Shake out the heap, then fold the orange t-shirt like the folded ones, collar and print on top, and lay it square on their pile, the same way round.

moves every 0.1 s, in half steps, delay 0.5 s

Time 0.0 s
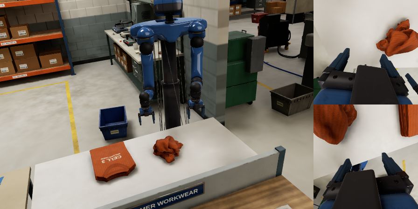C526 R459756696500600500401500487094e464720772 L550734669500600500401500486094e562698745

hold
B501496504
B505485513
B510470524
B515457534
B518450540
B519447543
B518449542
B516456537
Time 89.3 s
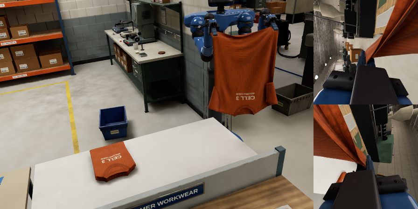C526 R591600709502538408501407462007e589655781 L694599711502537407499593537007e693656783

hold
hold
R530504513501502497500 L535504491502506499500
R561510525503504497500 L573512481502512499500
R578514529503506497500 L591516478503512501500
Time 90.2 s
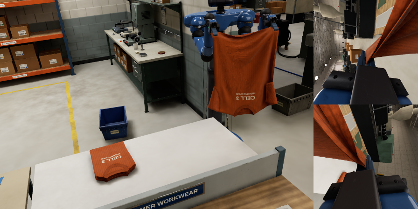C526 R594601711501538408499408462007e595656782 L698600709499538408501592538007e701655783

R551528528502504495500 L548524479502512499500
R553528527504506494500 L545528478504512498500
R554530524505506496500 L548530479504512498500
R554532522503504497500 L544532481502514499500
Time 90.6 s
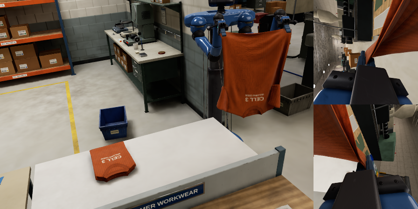C526 R612605717498540408495408460007e609660786 L718605704490540409504592540007e716655787

R552534523503504497500 L538534481502514499500
R545534524503506497500 L529536481504512498500
R538534523502506495500 L521536482504512498500
R534536522502504495500 L512536484504512498500
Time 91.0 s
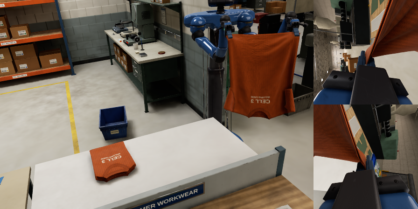C526 R623611722496542409490410458007e619665793 L728611699482543412509590542007e724654789

R531538521504504494500 L507536486504512498500
R532542523504504489500 L504540485503508492500
R532546528506504484500 L501548482504504485500
R529552531507504482500 L494554481505504482500
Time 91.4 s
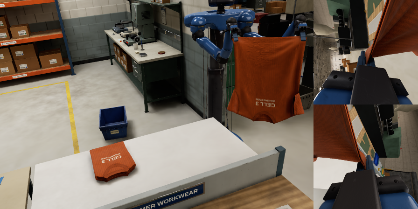C526 R634619727494544411486411457007e627670799 L736619694473545415514589543007e729653791

R524556535506502480500 L489558479507502482500
R520562539508502479500 L484562479507502482500
R518566542509502481500 L478564479505502481500
R517566543507502482500 L476566480505502481500
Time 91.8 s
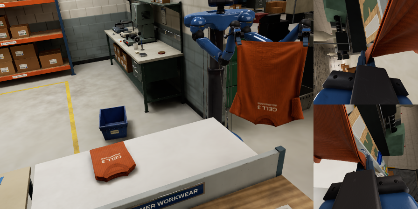C526 R642628732494547412479413455007e630677806 L738628690469549419521587544007e729653791

R515566544507504482500 L473566479505504482500
R512566543507504482500 L474566481507504482500
R511566541507504482500 L472566482505502482500
R509562535508502479500 L471562484505502482500
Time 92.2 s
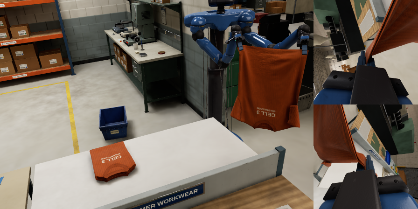C526 R647641740500552415465420451007e629686813 L735642685474557422533581548007e724657790

R506558533508502479500 L470560487505502481500
R504556529515508478500 L471552489504500479500
R503554527522512475500 L472550491502496475500
R504552524526512474500 L471548489501496473500
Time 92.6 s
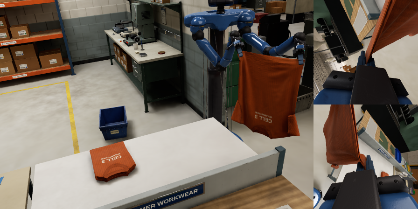C526 R651658750505557418452429448007e625697823 L729659680481564425547573551007e718662789

R504550524525512472500 L471548489501496473500
R505550526523512472500 L471546489502496475500
R505548526523512472500 L467546488502496475500
R504548524524512474500 L465542489501496473500
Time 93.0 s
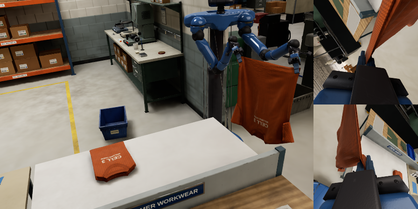C526 R652669756511562423440442445007e620704829 L723670678490568427556564552007e710667789

R503548523526514474500 L465542489501496473500
R503546523525514472500 L465544489501496473500
R503542523525512472500 L463540490501496473500
R503540521524512474500 L459538492501496473500
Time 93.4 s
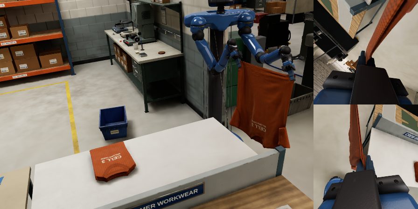C526 R653681761518572433425466443007e615708831 L717681675506570428566551555007e701672790

R502540519524512474500 L459538492501496473500
R504538518523512472500 L457536492501496473500
R503536516523514472500 L456534493500496476500
R501536517526514474500 L454532494500496476500
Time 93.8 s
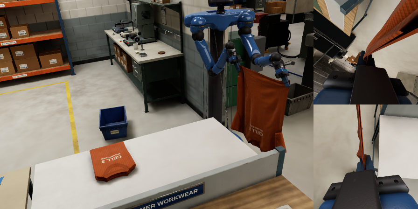C526 R654692766527579446415493448007e609711834 L709691672522568430573536558007e692674790

R502532514522512475500 L458530494502496475500
R501518508512506484500 L474518496502498484500
R499504503504502494500 L491504500
hold
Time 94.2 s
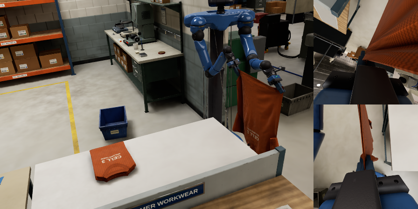C526 R655700770539582457412520457007e603715838 L700699670537563431577520560007e683672790

hold
hold
hold
hold
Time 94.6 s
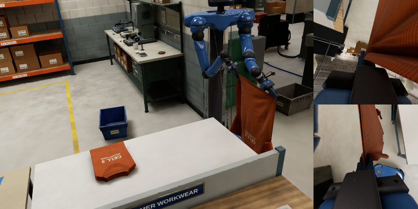C526 R655706772548580465413538467007e599716841 L692705669547557433578508562007e677666788

hold
hold
hold
hold
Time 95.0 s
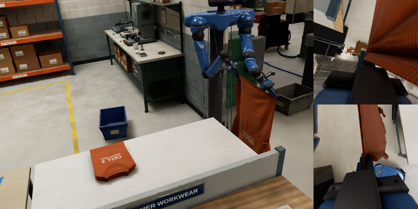C526 R655706772548580465413537468007e599716841 L693705669547557433578509562007e677666788

hold
hold
hold
hold
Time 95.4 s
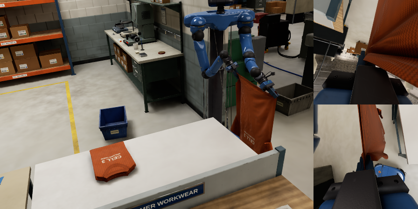C526 R655706772548580465413538468007e599716841 L692705669547557433578509562007e677666788

hold
hold
hold
hold
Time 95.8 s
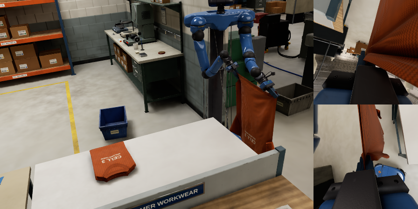C526 R655706772548580465413537468007e599716841 L693705669547557433578509562007e677666788

hold
hold
hold
hold
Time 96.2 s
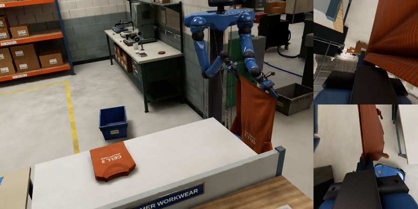C526 R655706772548580465413537468007e599716841 L693705669547557433578509562007e677666788

hold
hold
hold
hold
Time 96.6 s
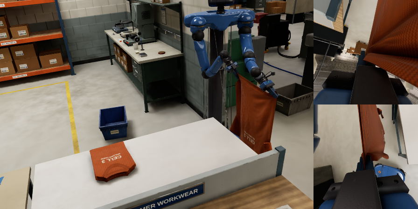C526 R655706772548580465413537468007e599716841 L693705669547557433578509562007e677666788

hold
hold
hold
hold
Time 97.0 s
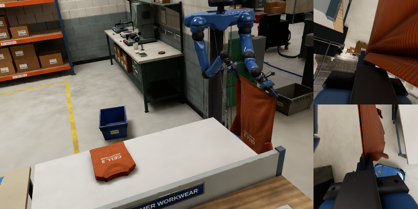C526 R655706772548580465413537468007e599716841 L693705669547557433578509562007e677666788

hold
hold
hold
hold
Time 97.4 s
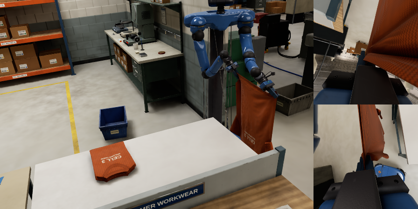C526 R655706772548580465413537468007e599716841 L693705669547557433578509562007e677666788

hold
hold
R501502502 L501500502
R501508502e500508500 L501506502e500510500
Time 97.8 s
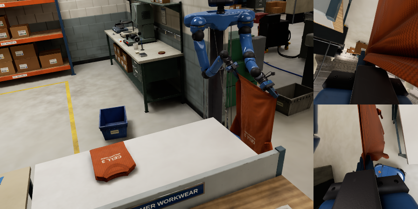C526 R655706772548580465413537468007e599716841 L693705669547557433578509562007e677666788

R499514503e500518500 L500516500e500518500
R499522503e502526499 L500524500e500526500
R500528500e500532500 L500530500e500532500
R500536500e500538500 L500538500e500538500
R500544500e499542503 L500542500e500540500
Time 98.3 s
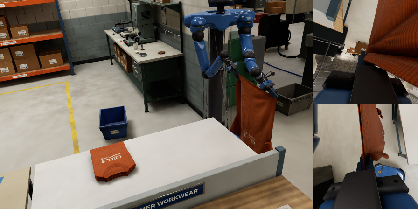C526 R655707772548580465413537468007e599717841 L693705669547557433578509562007e677667788

R498550501e496544506 L500548500e499540498
R499550503e496544506 L500548500e499540498
R499546503e497544503 L500544500e500542500
R501540502e500542500 L501540502e500542500
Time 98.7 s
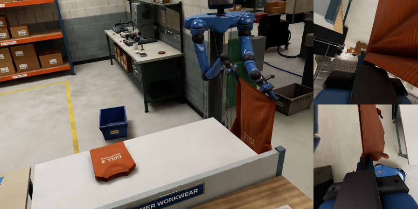C526 R655714772548580465413537468007e599724841 L693713669547557433578509562007e677674788

R500538500e500540500 L501540502e500542500
R500538500e500540500 L500540500e500540500
R498540501e500542500 L500540500e500540500
R499542503e499542503 L500540500e500542500
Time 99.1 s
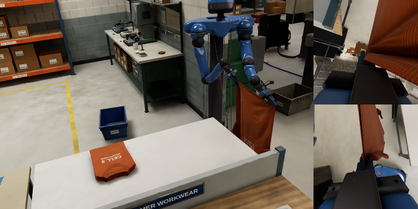C526 R655725772548580465413537468007e598734842 L693723669547557433578509562007e677683788

R501540502e500542500 L498538501e500542500
R501540502e500542500 L499540503e500542500
R500538500e500540500 L501540502e500542500
R498536501e500540500 L500538500e500540500
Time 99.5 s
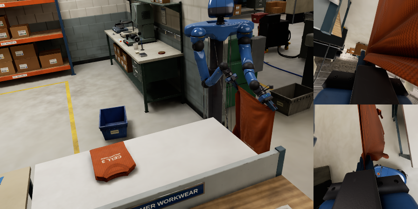C526 R655734772548580465413537468007e598743842 L693733669547557433578509562007e677692788

R498538501e500540500 L500538500e500538500
R501540502e500540500 L500538500e500540500
R501542502e501542502 L500540500e500540500
R501540502e500542500 L501540502e500542500
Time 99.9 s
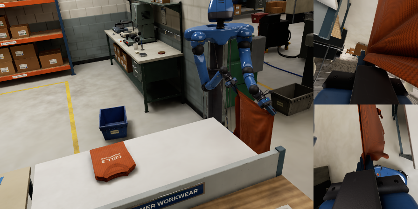C526 R655743772548580465413537468007e598752842 L692742669547557433578509562007e677702788

R498540501e500540500 L501540502e500540500
R498536501e500540500 L500538500e500538500
R500538500e500540500 L500538500e500540500
R501540502e500540500 L500540500e500540500
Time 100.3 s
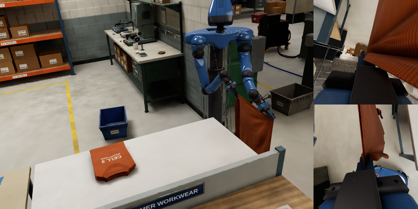C526 R655752772548580465413537468007e598761842 L692751669547557433578509562007e677711788

R501540502e500542500 L501540502e500540500
R498538501e500540500 L500538500e500540500
R498538501e500540500 L500538500e500540500
R501538502e500540500 L500540500e500540500
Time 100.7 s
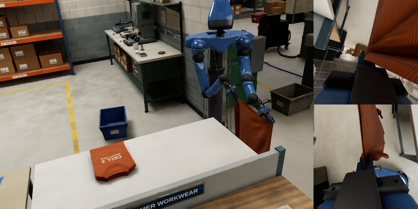C526 R655761772548580465413537468007e598770842 L692760669547557433578509562007e677720788

R501538502e500540500 L501538502e500542500
R500538500e500540500 L501536502e500540500
R498538501e500540500 L500538500e500538500
R498538501e502540499 L500538500e500540500
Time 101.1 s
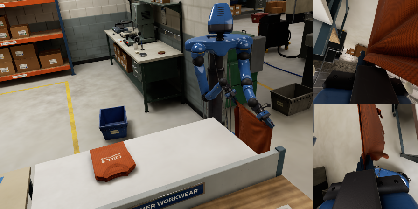C526 R655770772548580465413537468007e598779842 L692769669547557433578509562007e677729788

R501532502e503540497 L500534500e500542500
R501526502e506536493 L500526500e500542500
R500518500e503526497 L500518500e500530500
R500510500e500512500 L501510502e500514500
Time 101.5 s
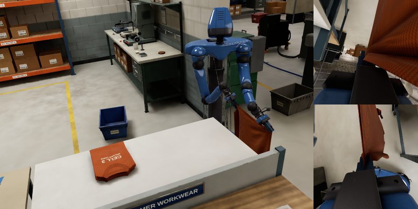C526 R655779772548580465413537468007e598788842 L693778669547557433578509562007e677738788

Re499504503 Le500504500
hold
hold
L500502500
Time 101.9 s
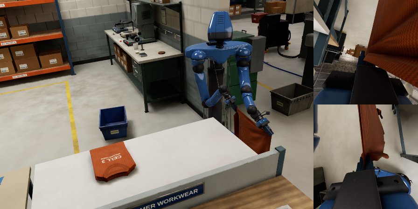C526 R655785772548580465413537468007e599796841 L693784669547557433578509562007e677746788

hold
hold
hold
hold
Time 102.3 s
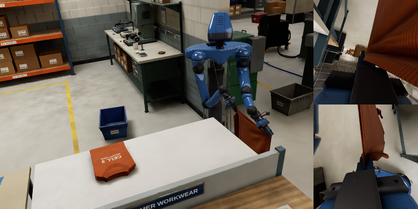C526 R655786772548580465413537468007e599796841 L693784669547557433578509562007e677747788

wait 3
B501497500
B502493500
B504488500
B506484500
B508478500
B510473500
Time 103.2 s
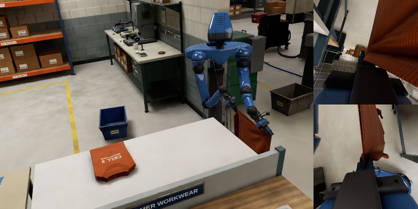C526 R655786772548580465413537468007e599796841 L692785669547557433578509562007e677746788

B511469499
B513465499
L498498501 B514460500
B516456500
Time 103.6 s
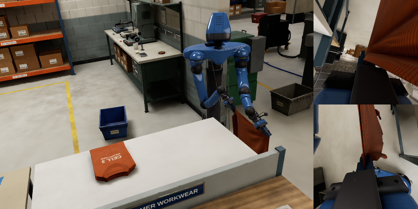C526 R648786770548580465413537468007e592796838 L686785667547557433578509562007e670747785

B517452500
B519448500
B520445500
B521442499
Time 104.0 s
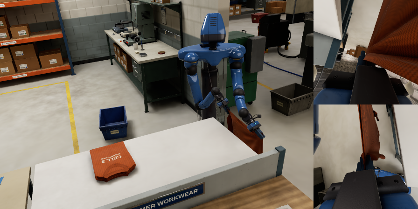C526 R632786764548580465413537468007e576796832 L670784661547557433578509562007e655747779

B522440499
B523437500
B523436500
B524434499
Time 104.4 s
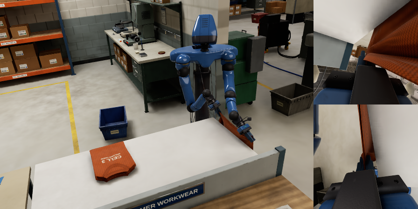C526 R610786755548580465413537468007e554796824 L647785652547557433578509562007e632747771

B524432499
B525431500
B525431500
B525432499
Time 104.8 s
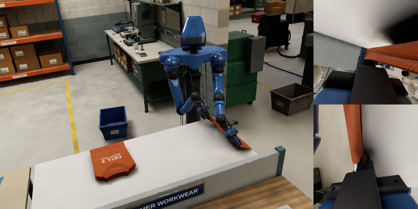C526 R582786745548580465413537468007e526796813 L620785642547557433578509562007e605747760

B524432499
B524433500
B524434500
B524435500
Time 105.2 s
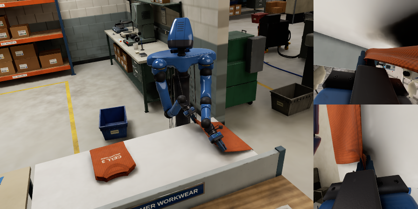C526 R552786733548580465413538468007e496796802 L589784630547557433578509562007e574747749

B523436500
B522439500
B521442499
B520445499
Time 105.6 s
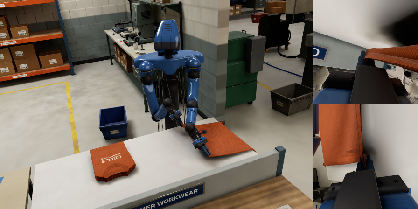C526 R522786722548580464413538468007e466796791 L559784619547557432578509561007e544747738

B519448500
B517451500
B516455500
B515459500
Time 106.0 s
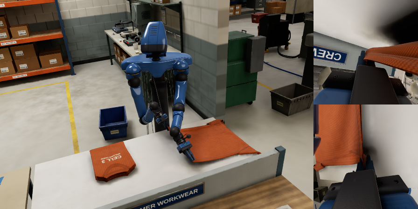C526 R494786712548580464413538468007e439796781 L531785609546557432578509561007e517747727

B513464500
B511468499
B510472500
B509477500
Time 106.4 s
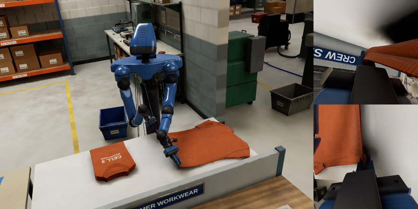C526 R472786704548580464413538468007e417796773 L509785601546557432579509561007e495747719

B507482500
B504487500
B502493500
hold
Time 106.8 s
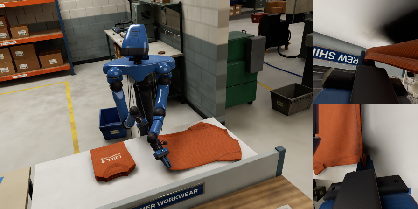C526 R458786698548580464413538468007e402796767 L494785595546557432579509561007e480747714

hold
hold
hold
hold
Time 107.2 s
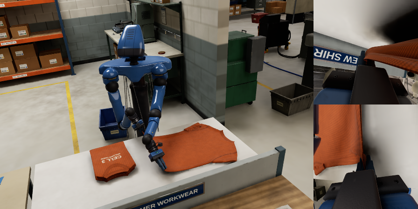C526 R452786696548580464413538468007e396796765 L488785593546557432579509561007e474747712

hold
hold
hold
hold
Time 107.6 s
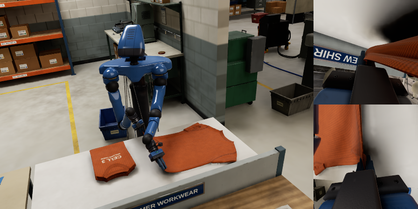C526 R452786696548580464413537468007e397796765 L489785593546557432579509561007e475747712

hold
hold
hold
hold
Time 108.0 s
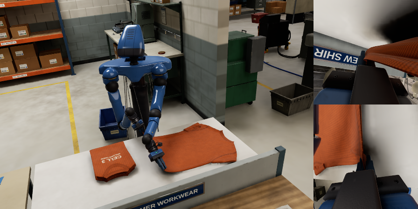C526 R452786696548580464413537468007e396796765 L489785593546557432579509561007e474747712

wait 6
R493508499 L492508497499510498500
R485518496 L483518492497518499500
R483522496 L481520491497522499500
R483522496 L481520491497522499500
R482522495 L481520491497522499500
R483522496 L481520491497522499500
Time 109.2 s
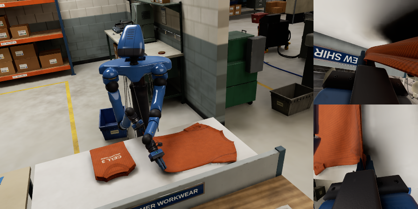C526 R452786696548580464413537468007e396797766 L488785593546557432579509560007e475748712

R483522496 L481520491497522499500
R483520496 L482520493497522499500
R490512498 L489512494
hold
